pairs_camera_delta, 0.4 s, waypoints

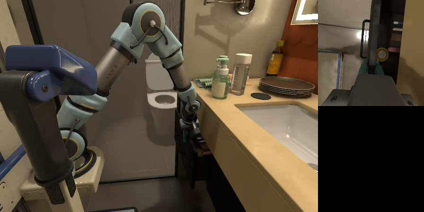R 147 172 850, 6 77 63, 99 -13 6, 19. Camera 1117, -1 -91 -42

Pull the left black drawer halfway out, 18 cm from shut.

position x=-68 y=+2 z=-7 rotation rx=+0.2 ry=+1.7 rz=-2.6 grip=-9
